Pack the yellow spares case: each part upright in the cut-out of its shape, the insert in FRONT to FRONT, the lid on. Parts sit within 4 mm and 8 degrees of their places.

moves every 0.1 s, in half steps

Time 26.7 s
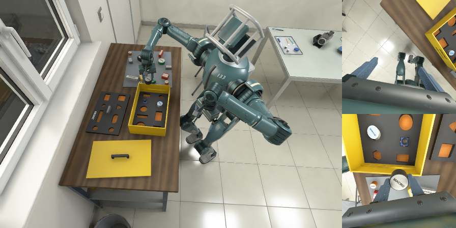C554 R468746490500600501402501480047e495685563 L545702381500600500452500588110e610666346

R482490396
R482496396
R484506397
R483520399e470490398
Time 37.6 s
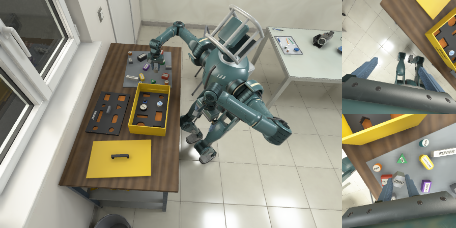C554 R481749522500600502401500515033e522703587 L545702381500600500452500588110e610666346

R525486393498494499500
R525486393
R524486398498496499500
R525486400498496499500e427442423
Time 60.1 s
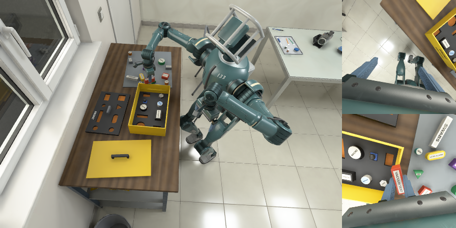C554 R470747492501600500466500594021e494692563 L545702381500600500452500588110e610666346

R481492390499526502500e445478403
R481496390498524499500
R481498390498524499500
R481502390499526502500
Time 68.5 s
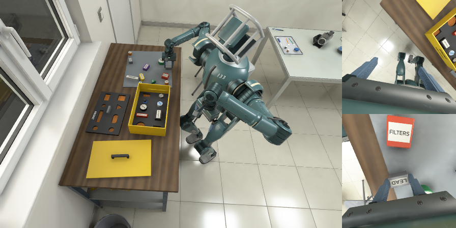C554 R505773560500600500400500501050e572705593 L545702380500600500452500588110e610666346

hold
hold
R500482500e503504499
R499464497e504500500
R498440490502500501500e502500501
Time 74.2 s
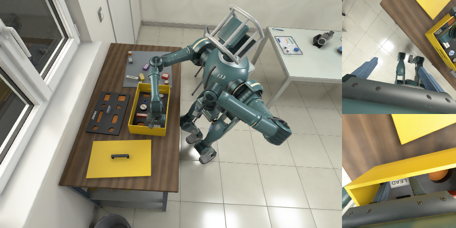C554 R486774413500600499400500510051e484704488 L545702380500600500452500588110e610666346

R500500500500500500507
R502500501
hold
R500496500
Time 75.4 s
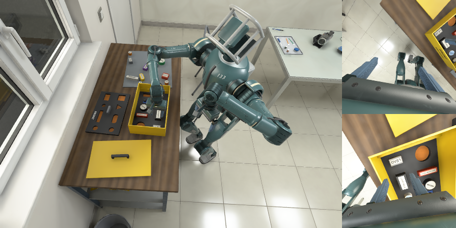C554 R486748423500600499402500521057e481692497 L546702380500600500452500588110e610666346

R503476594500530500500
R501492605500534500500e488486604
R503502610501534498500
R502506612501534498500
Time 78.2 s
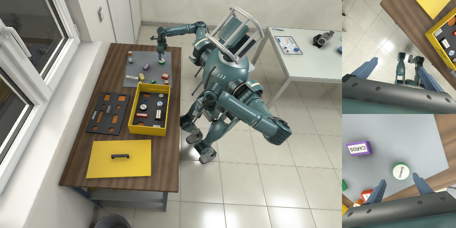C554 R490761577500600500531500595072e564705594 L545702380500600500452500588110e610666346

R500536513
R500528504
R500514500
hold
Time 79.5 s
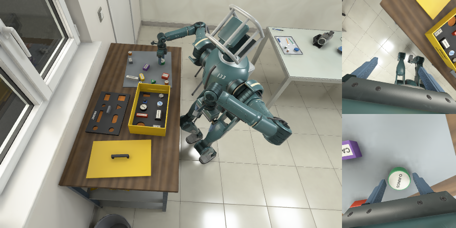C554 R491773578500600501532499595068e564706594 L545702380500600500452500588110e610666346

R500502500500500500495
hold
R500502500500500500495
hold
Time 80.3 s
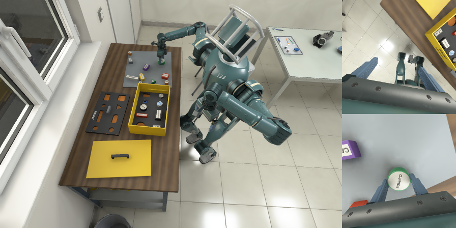C554 R491773578500600501532499595057e564706594 L545702380500600500452500588110e610666346

R498462499500500500495
R500442491500502500500e498498499
R498428478500504500500e491498500
R493424458500506500500e477494501
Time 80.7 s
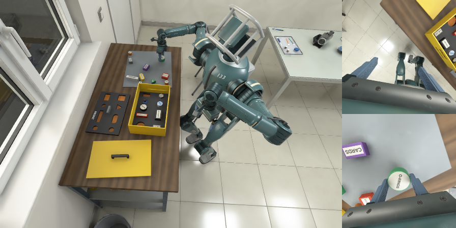C554 R490764577500600501533499595057e564705594 L545702381500600500452500588110e610666346

R489430435501508498500e458492503
R485444417501512498500e444496502
R481460407500514500500e431498498
R479474398500514500500
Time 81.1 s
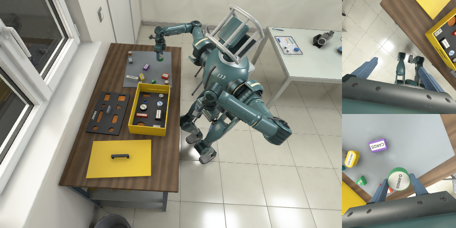C554 R487749559500600501541499591057e552704594 L545701381500600500452500588110e610665346

R479484394500514500500
R481494395498516499500
R479496394497516501500
R479500394499516502500
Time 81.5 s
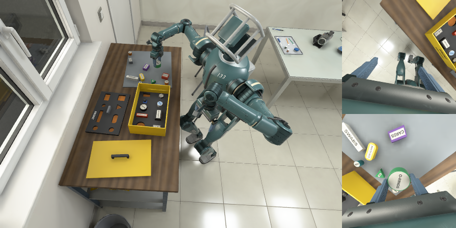C554 R482747536500600501551499586057e533700591 L545702380500600500452500588110e610665346

R479500394500514500500e398488458
R480500392498514499500
R480498392497516501500
R479498394499516502500
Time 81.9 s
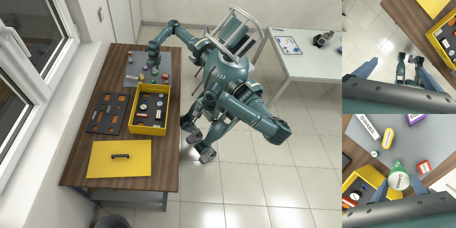C554 R477747513500600501560499580057e511697580 L545702380500600500452500588110e610666346

R481500395500516500500
R481502395500516500500
R479500394499514502500
R480500392497514501500e438482407
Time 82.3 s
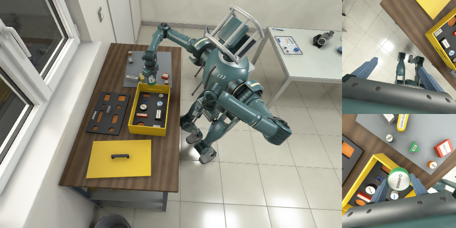C554 R474747493500600501568499574057e493694562 L545702381500600500452500588110e610666346

R480500392497516501500e446484404
R479498394499516502500
R479500394499514502500
R477502393500514500500
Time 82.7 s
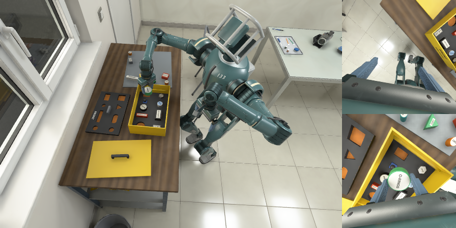C554 R468748467500600501576500565057e482692541 L545702381500600500452500588110e610666346

R478502391500516500500
R479502394499516502500
R480506392497514501500
R479514394497514501500
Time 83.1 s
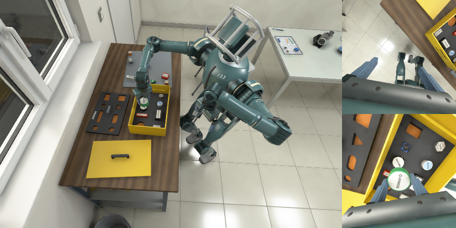C554 R464748443501600500583499556057e479692517 L545702381500600500452500588110e610666346

R479520398499514502500
R480530406499512502500
R483542416499512502500
R485552438499510502500
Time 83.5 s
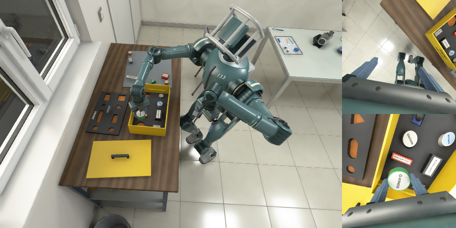C554 R460755423500600500588500547057e482696495 L545702380500600500452500588110e610666346

R488556458
R492552480500502500500
R497544494
R498528499
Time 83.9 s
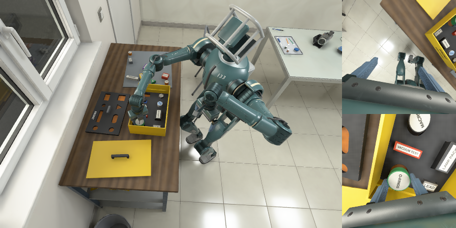C554 R459766417500600500589500545057e484702487 L545702380500600500452500588110e610666346

R500516500
R500508500
hold
hold
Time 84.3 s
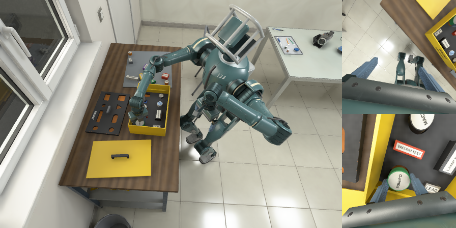C554 R459768417500600500589500545057e485703487 L545702380500600500452500588110e610666346

hold
R499504502
R501508503497500501500
R501512503
R499512502
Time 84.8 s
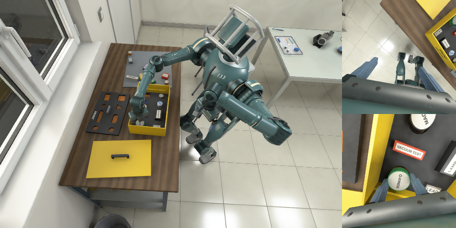C554 R459770417500600499589501545057e484704488 L545702381500600500452500588110e610666346

R500516500
R501518498
R501516498
R500510500
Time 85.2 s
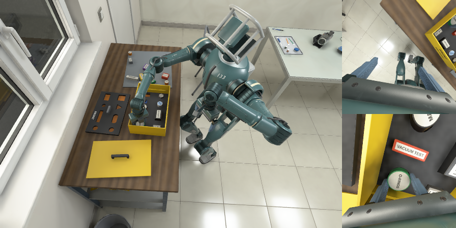C554 R459773417500600499589501545057e485705488 L545702380500600500452500588110e610666346

hold
hold
hold
R500500500500500500510
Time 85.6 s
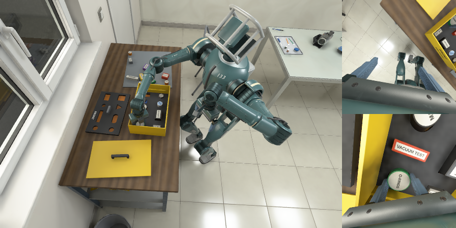C554 R459774417500600499589501545058e485706488 L545702380500600500452500588110e610666346

R500500500500500500508
hold
hold
R500490500
R500474500
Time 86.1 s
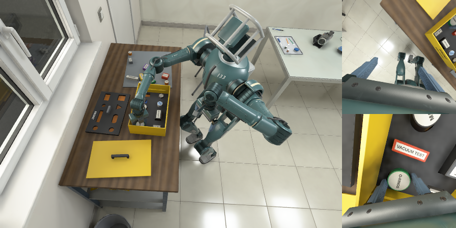C554 R459773417500600499589501545065e485705488 L545702380500600500452500588110e610666346

R500452500
R500434500
R500428504
R499432511500498500500
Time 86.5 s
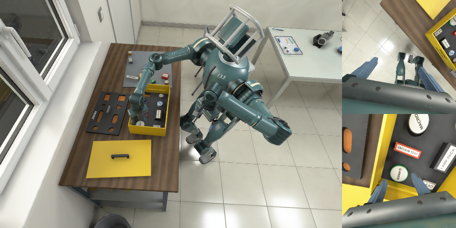C554 R459760418500600499589501545065e483699489 L545702380500600500452500588110e610666346

R496444520501496498500
R492458532503492499500
R488474548500488500500
R485488567500484500500
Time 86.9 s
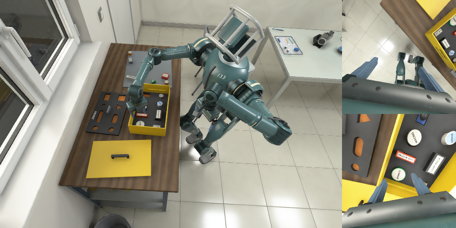C554 R457751424500600500587500550065e481694496 L546702380500600500452500588110e610666346

R482496586500480500500
R480500598500476500500
R476502605500474500500e492492597
R476502605501474498500
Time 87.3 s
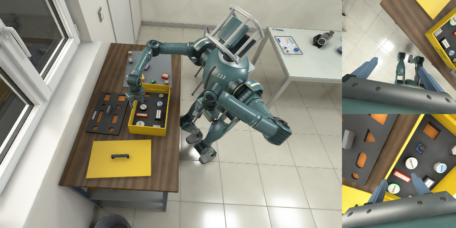C554 R453751444499600499577501564065e479693516 L545702381500600500452500588110e610666346

R478504606501474498500
R477504608502474501500
R477504608502474501500
R477502603501476498500
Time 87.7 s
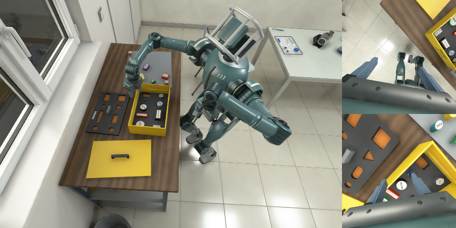C554 R448751468499600500563501577065e481694536 L545702381500600500452500588110e610666346

R476504605501476498500
R477504603500474500500
R476502605502474501500
R476502605502474501500
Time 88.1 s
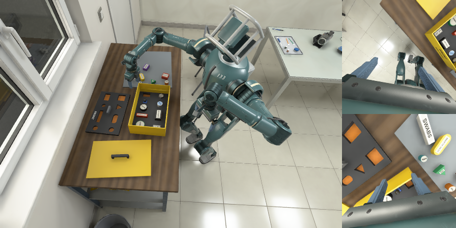C554 R443752490500600500547500588065e487695553 L545702381500600500452500588110e610666346

R476504605500474500500
R477504603501474498500
R476504605501474498500e534498547
R476504605500474500500
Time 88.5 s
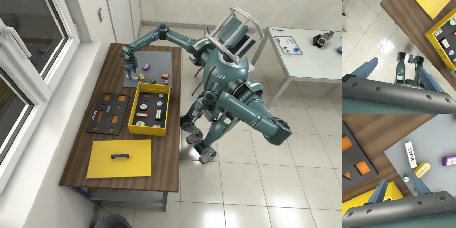C554 R438753513500600500530500596065e494696564 L545702381500600500452500588110e610666346

R475502607500474500500
R476504605502474501500
R476504605502474501500
R475504607500474500500
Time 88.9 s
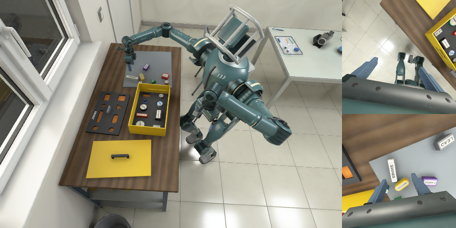C554 R434753536500600500511500599065e501697571 L545702380500600500452500588110e610666346

R476504605500474500500
R476508605502474501500
R476512601502476501500
R478516597500476500500
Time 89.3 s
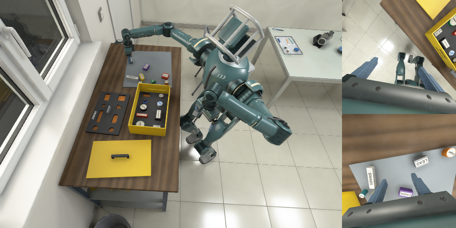C554 R429754557500600501494499600065e503698574 L545702380500600500452500588110e610666346

R479520586500478500500
R482522569502482501500
R487528550502486501500
R491536534499490502500
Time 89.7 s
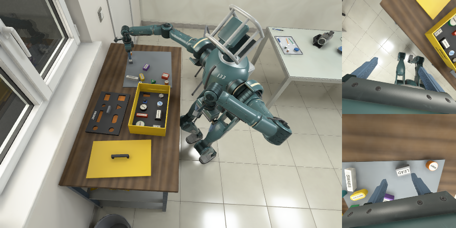C554 R425760575500600501479499598065e501699572 L545702380500600500452500588110e610666346

R494538520
R497532510502498501500
R499520502
R501508498500500500500
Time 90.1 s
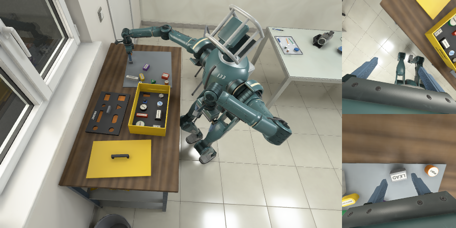C554 R425767578500600501476499597065e499701570 L545702380500600500452500588110e610666346

hold
hold
R500510500
R500522500
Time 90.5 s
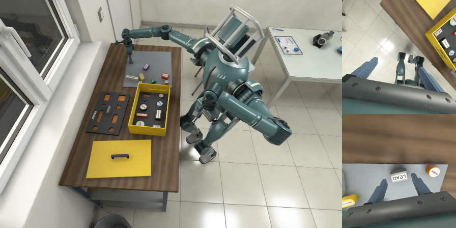C554 R425768578500600501477499597065e499701570 L546702380500600500452500588110e610666346

R500528500
R500526500
R500518500
R500510500500500500492
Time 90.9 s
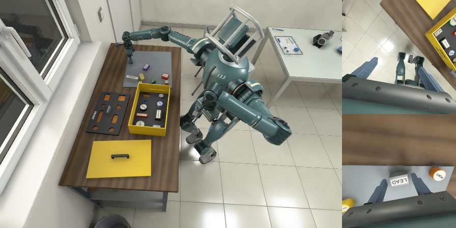C554 R425773578500600501476499597065e499703569 L545702380500600500452500588110e610666346

R500506500
hold
R500502500500500500492
hold
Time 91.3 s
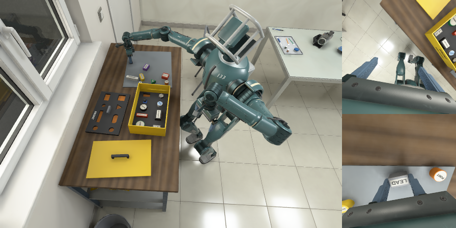C554 R425773578500600501476499597050e499703569 L545702380500600500452500588110e610666346

R500500500500500500492
hold
hold
hold
R501482498e498486504
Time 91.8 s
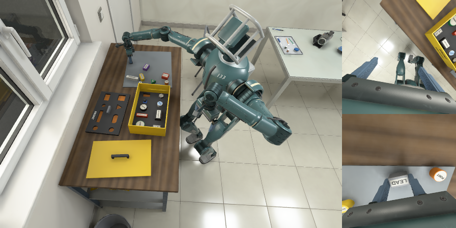C554 R425773578500600501476499597050e499703569 L545702381500600500452500588110e610666346

R503464495500498500500
R508452481500494500500
R517450468500488500500
R524454445500480500500
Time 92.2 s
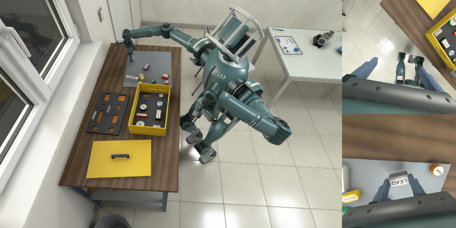C554 R427764573500600501470499595050e501699572 L545702381500600500452500588110e610666346

R532458426500472500500
R538462411500466500500
R541464404500464500500
R543470401498462499500
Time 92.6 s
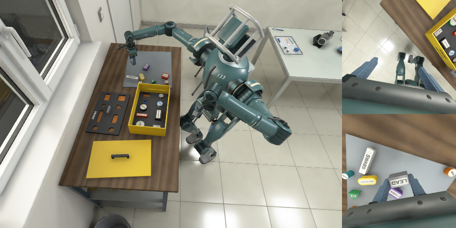C554 R434758556500600501450499587050e507698577 L545702381500600500452500588110e610666346

R544476399498462499500
R543478401498462499500
R541478400501462498500
R543478396500462500500
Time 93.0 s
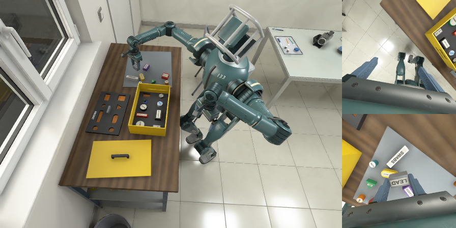C554 R444753531500600501425499567050e506697576 L545702381500600500452500588110e610666346

R543480396498462499500
R544480399498462499500e474490473
R543480401500462500500e468488465
R542480402500462500500e466486462
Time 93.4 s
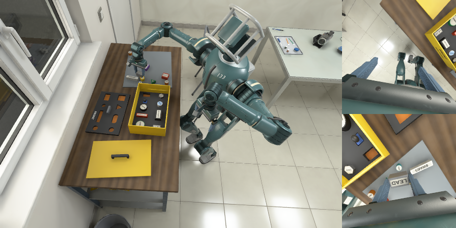C554 R453749509500600500410500543050e500696571 L545702381500600500452500588110e610666346

R541480404501464498500
R538482411498468499500
R533486420498470499500
R527496435500474500500
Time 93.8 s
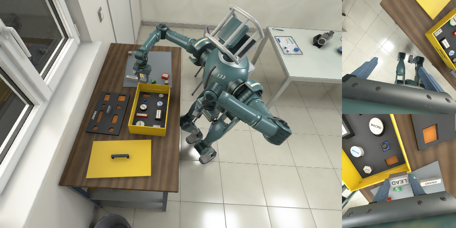C554 R461746491500600500402500520050e492694561 L545702381500600500452500588110e610666346

R523508449500480500500
R516526461498486499500
R509540473498490499500
R505558487
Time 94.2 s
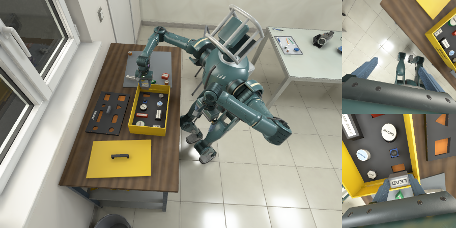C554 R464753483501600500400501510050e488695555 L545702380500600500452500588110e610666346

R502566496
R500562500
R500548500
R501532498
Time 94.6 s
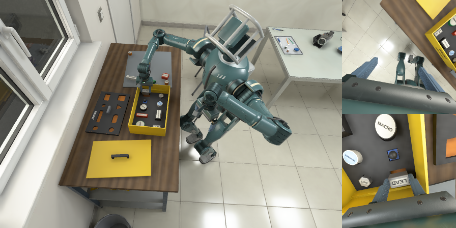C554 R464766483501600500401501510050e488700554 L545702380500600500452500588110e610666346

R500518500
R500504500
hold
hold
R502502501
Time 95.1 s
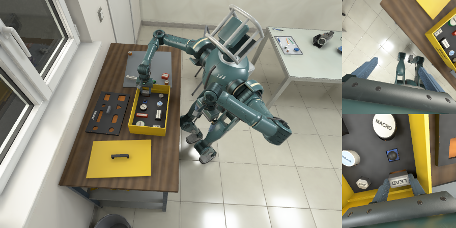C554 R464768483501600500401501510050e488701554 L545702380500600500452500588110e610666346

R503506499
R503510499e497494496
R500510500e499498497
R500512500e500504500
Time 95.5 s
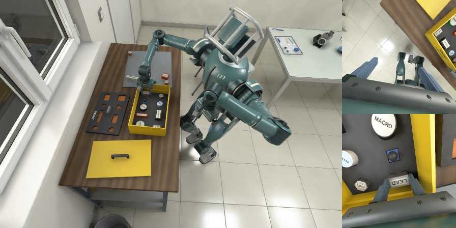C554 R464770483501600500401501510050e488701554 L545702380500600500452500588110e610666346

R502514501e499504497
R502512501
R500506500
hold
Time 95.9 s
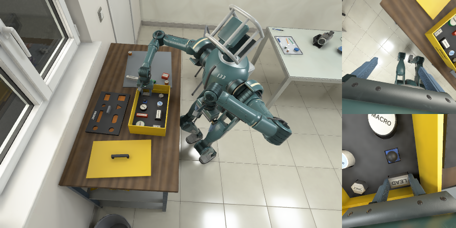C554 R464773483501600500401501510050e488702553 L545702380500600500452500588110e610666346

hold
R500498500
hold
R500500500
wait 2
R500504500500498500510
R500502500500498500507
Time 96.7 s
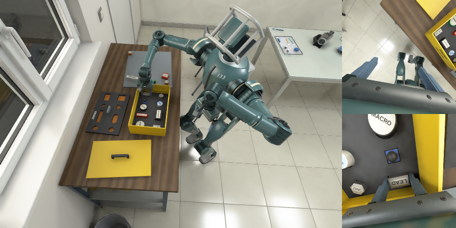C554 R464774483500600500400500509058e488702553 L546702380500600500452500588110e610666346

R500502500500500500500
hold
R500488500
R502468501
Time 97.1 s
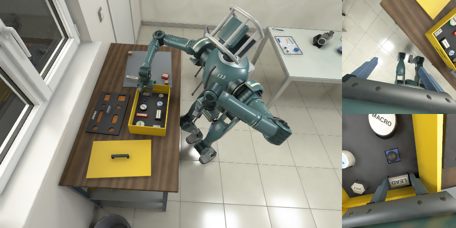C554 R464772483500600500400500510057e488702553 L545702380500600500452500588110e610666346

R502446501
R500428500
R500416500
R500414500
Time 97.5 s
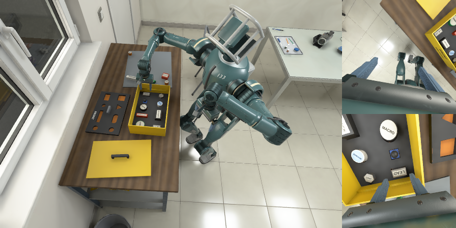C554 R464756483500600499400500510057e488698555 L545702380500600500452500588110e610666346

R502422501
R502436501
R500458500
R498480499502500501500
